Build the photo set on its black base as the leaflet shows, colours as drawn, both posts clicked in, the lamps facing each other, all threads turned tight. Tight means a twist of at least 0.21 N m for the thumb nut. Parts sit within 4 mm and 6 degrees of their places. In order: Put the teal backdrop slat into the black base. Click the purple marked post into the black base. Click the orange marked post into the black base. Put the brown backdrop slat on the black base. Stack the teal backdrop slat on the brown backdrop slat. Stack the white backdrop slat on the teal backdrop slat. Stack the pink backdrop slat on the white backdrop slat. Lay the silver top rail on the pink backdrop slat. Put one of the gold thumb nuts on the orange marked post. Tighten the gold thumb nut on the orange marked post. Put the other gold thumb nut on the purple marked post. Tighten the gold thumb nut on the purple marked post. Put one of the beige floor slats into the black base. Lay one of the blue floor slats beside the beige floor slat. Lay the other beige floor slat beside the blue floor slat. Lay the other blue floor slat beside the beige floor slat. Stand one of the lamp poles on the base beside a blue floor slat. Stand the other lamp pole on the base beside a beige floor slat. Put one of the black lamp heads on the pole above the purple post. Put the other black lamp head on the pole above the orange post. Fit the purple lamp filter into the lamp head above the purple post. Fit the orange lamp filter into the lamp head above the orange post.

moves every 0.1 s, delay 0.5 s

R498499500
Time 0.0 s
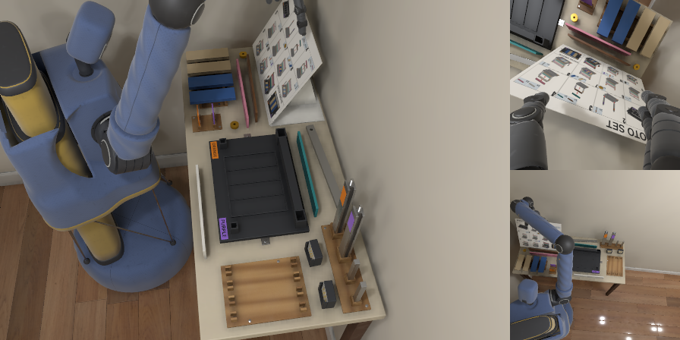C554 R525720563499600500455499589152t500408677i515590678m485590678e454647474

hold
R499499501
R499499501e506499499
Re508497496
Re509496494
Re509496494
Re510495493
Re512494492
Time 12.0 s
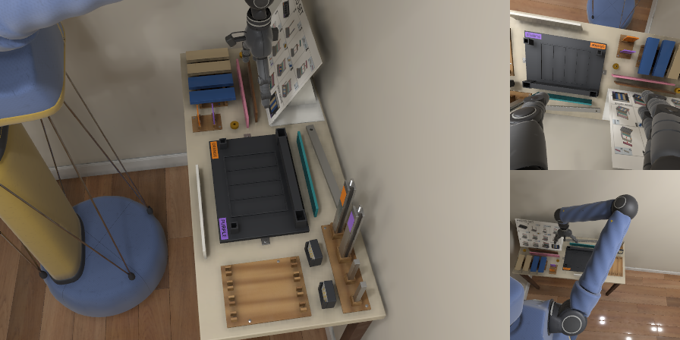C554 R501720491499600500479500598152t500408677i515590678m485590678e477570405

R534545485502505486500t500506500i500488500m500488500e508534487
R528549487503505485500t500507500i500489500m500489500e508537488
R525553488504505484500t500507500i500489500m500489500e509543489
R524553488504504483500t500508500i500495500m500495500e508544488
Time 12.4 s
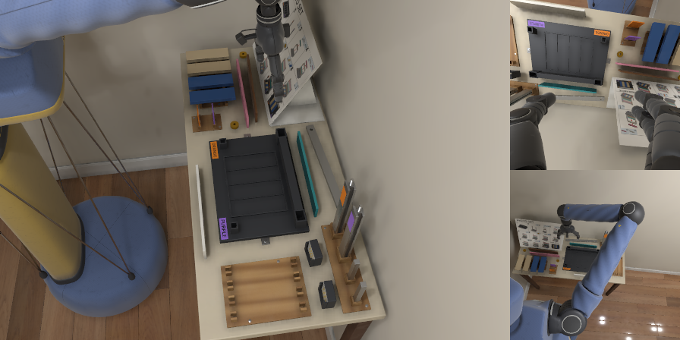C554 R513715486508600502482500598134t500421677i515577678m485577678e478580393

R525555487504504484500t500508500i500495500m500495500e508547491
R527554489505504485500t500509500e506548490
R529554490505504485500t500501500i500496500m500496500e506551493
R530552491504503485500t500511500i500488499m500488499e505550496
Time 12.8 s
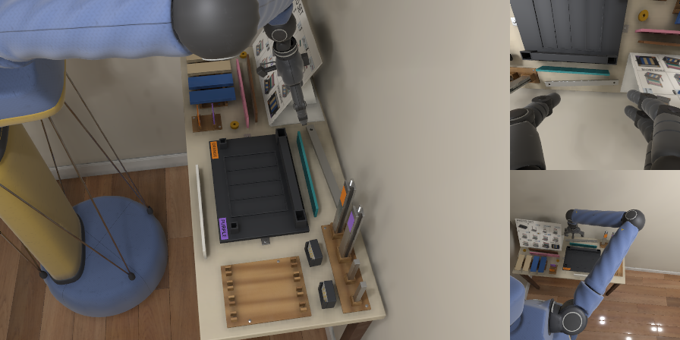C554 R530734479526596504489499599111t500429677i515563678m485563678e482595387

R530549492503501487500t500503500i500500499m500500499e504546499
R529544494503500489500t500509500i500495500m500495500e503542501
R523533496502500491500t500498499i500506500m500506500e501540496
R515522498501500494500e497537490
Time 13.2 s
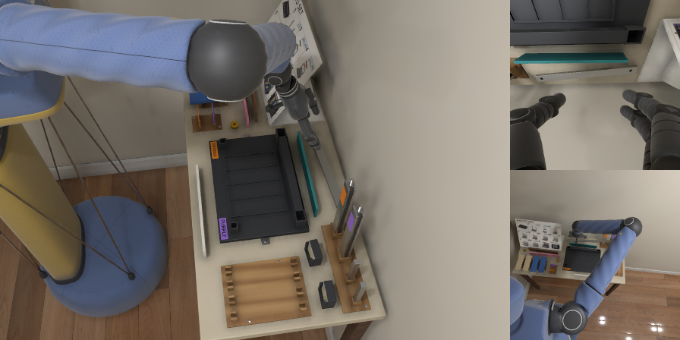C554 R542757474546588507495495600095t500439677i515556678m485556678e486613384

R508510499i500505500m500505500
R501503500
hold
hold
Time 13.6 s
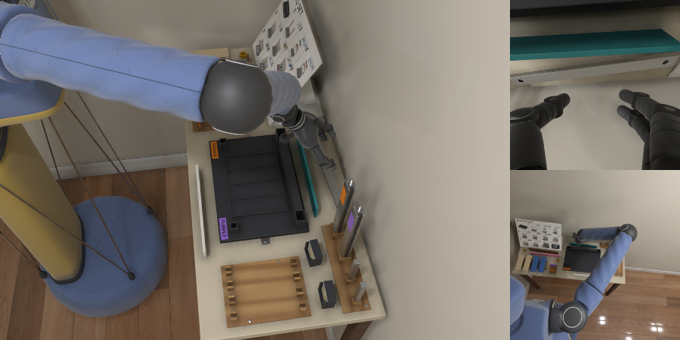C554 R557779470561579508497492600084t500445677i515551678m485551678e488631385

hold
R499499501
R498498501
hold
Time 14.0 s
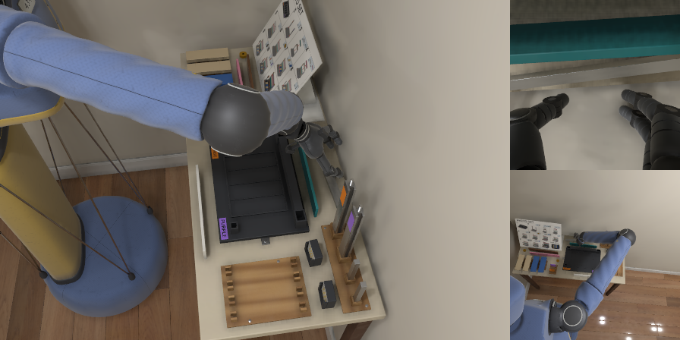C554 R561785469565576509497491600089t500443676i515555678m485555678e487640383

hold
hold
R499503500500500499500e498511497
R499509499e497517494
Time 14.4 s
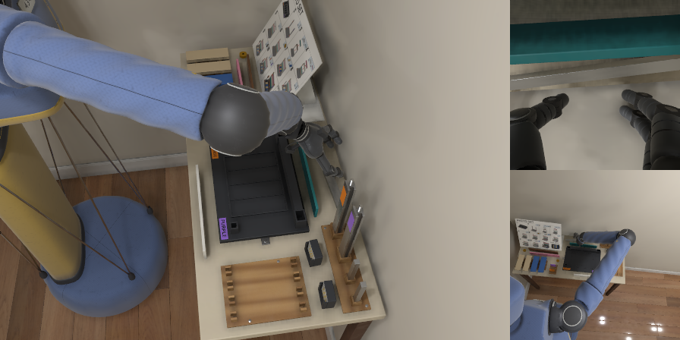C554 R561785469565576509497491600090t500443676i515555678m485555678e487640383

R498511498e496519493
R498509498501499499500e495517492
R493506498e494515490
R488500499e493513488
R485499500e493512488
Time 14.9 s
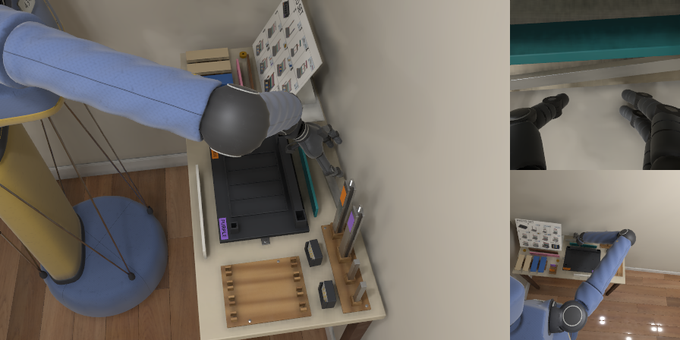C554 R561785470565575509496491600090t500443676i515555678m485555678e487641382

R485499500e493512489
R486499499t500500501e493511489
R488498500e493511489
R493493500e492511488
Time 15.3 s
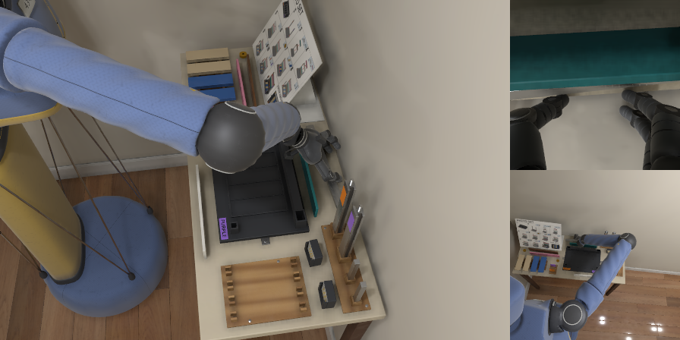C554 R561790468566575510496491599089t500443676i515555678m485555678e485648379

R499487501e494505491
R501484501
R501485501
R500491501
